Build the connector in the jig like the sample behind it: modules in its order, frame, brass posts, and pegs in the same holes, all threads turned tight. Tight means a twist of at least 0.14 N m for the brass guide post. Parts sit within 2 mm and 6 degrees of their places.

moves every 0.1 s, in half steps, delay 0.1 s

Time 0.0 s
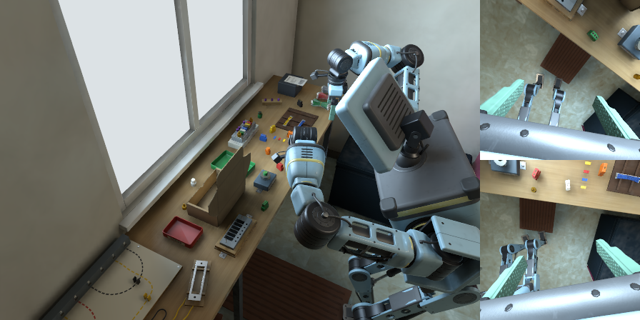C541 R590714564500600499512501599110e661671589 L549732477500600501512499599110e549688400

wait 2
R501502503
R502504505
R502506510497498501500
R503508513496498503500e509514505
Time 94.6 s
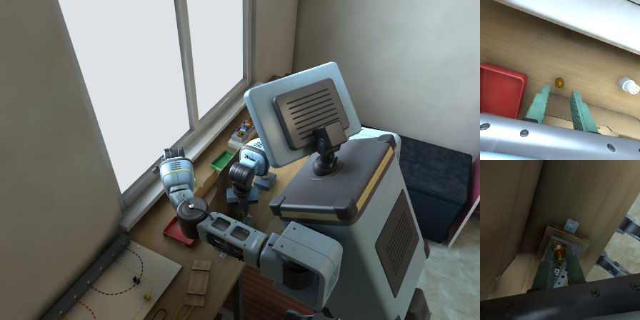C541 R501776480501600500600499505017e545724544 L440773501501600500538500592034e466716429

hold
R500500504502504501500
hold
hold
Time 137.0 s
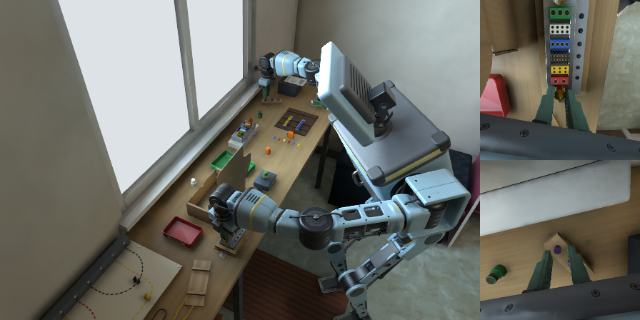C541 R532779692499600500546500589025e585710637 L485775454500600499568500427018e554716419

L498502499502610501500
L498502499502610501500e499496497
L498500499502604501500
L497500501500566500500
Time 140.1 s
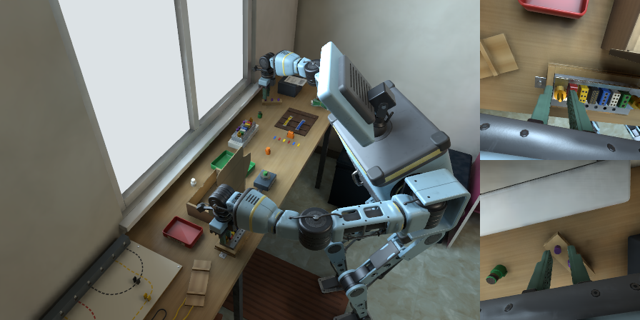C541 R532779692499600500546500589025e585710637 L485775454501600500545500590025e554716419

L500500500497390501500
L500500500500388500500e503498495
L500500500500388500500
L500500500500388500500
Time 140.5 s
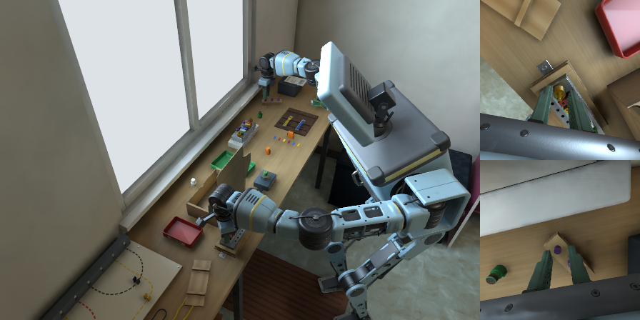C541 R532779692499600500546500589025e585710637 L485775454501600500464500593025e554716419

L500500500500388500500
L500500500497396501500e501496498
L500500500498434499500
L499500502500476500500
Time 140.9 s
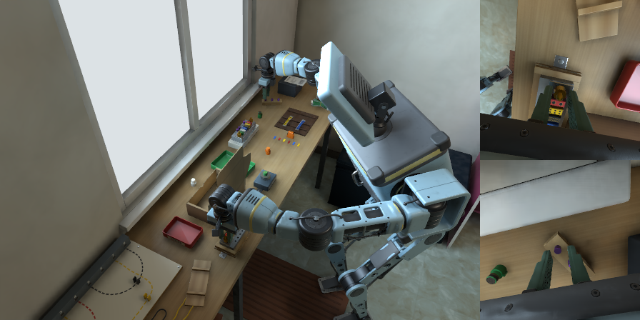C541 R532779692499600500546500589025e585710637 L485775454500600500409500542025e554716419

hold
L500500500500502500475
hold
L500498500500500500500
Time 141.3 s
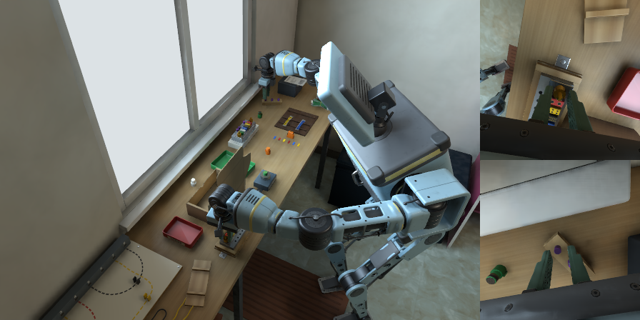C541 R532779692499600500546500589025e585710637 L485775454501600500407500538019e554716419

hold
L500498500500508500500
L500500500500546500500
L500500500502588501500
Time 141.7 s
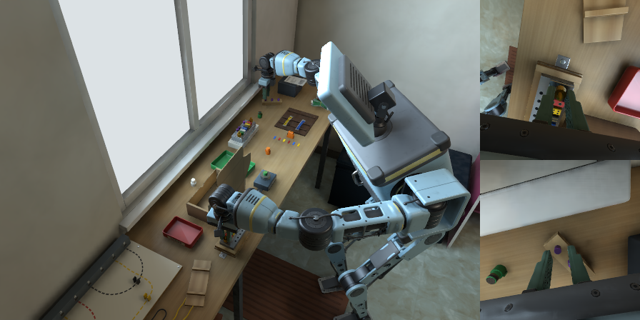C541 R532779692499600500546500589025e585710637 L485775454500600500410500544018e554716419

L499500502502608501500
L499500502500612500500e498494504
L499500502502612501500
L499500502503612499500
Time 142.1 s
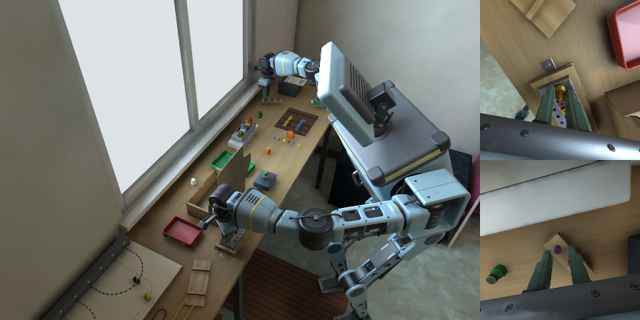C541 R532779692499600500546500589025e585710637 L485775454500600500468500595018e554716419

L499500502501612498500
L499500502502612501500e497496501
L499500502502612501500
L499500502503612499500
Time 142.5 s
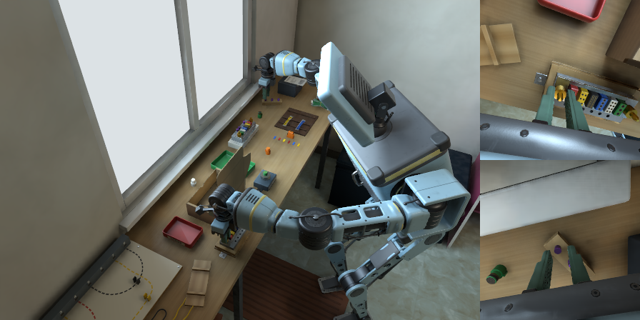C541 R532779692499600500546500589025e585710637 L485775454501600499549500587018e554716419

L499500502503612499500
L499500502503612499500e501494498
L499500502503612499500
L499500502503612499500
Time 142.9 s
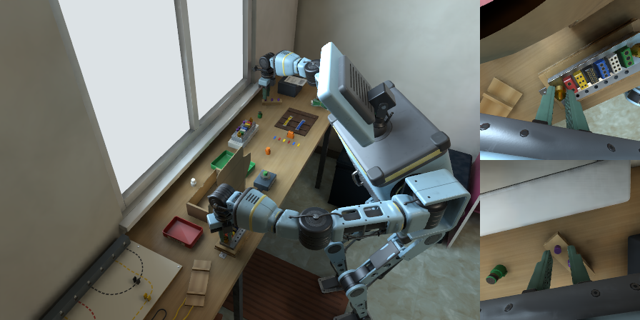C541 R532779692499600500546500589025e585710637 L485775454500600499597500522018e554716419

L499500502503612499500
L499500502502610501500
L499500502502610501500e499494497
L499500502503612499500
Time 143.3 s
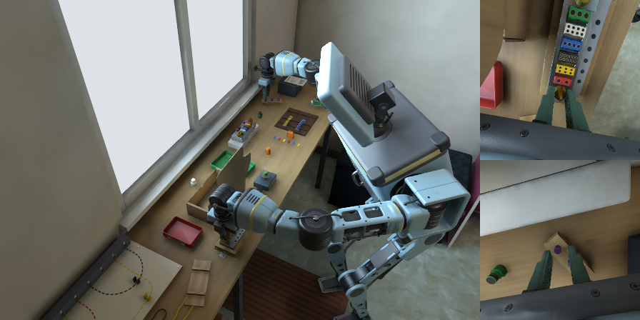C541 R532779692499600500546500589025e585710637 L485775454500600499582500443018e554716419

L499500502503612499500
L499500502502612501500
L499500502502612501500e501496498
L499500502502604501500
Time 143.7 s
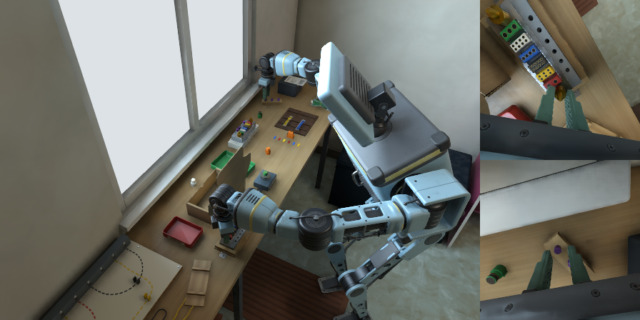C541 R532779692499600500546500589025e585710637 L485775454500600500513500401018e554716419

L499500502502566501500
hold
L499498502500504500500
hold
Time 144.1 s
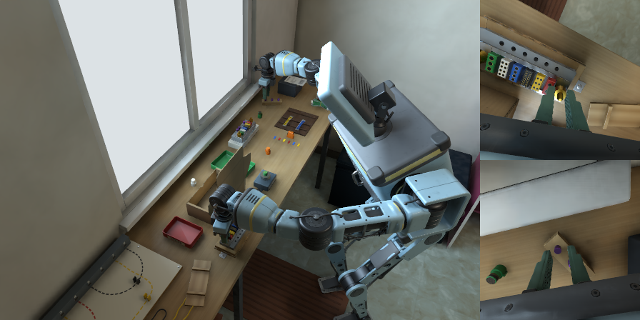C541 R532779692499600500546500589025e585710637 L485775454499600500473500404018e554715419

hold
L500500500502494501510
L500500500502482501507
L500500500500444500500
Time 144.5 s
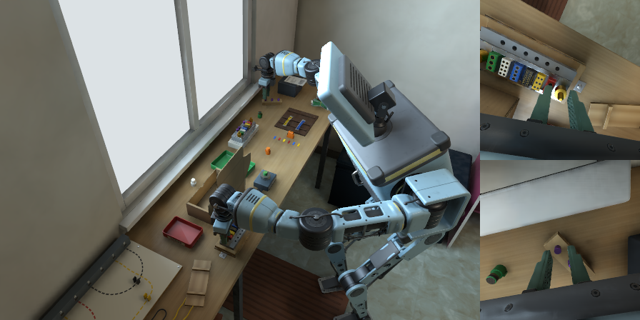C541 R532779692499600500546500589025e585710637 L485775454499600500476500403028e554715419

L500500500498408499500
L500500500498394499500e501496503
L500500500500390500500
L500498500499390502500
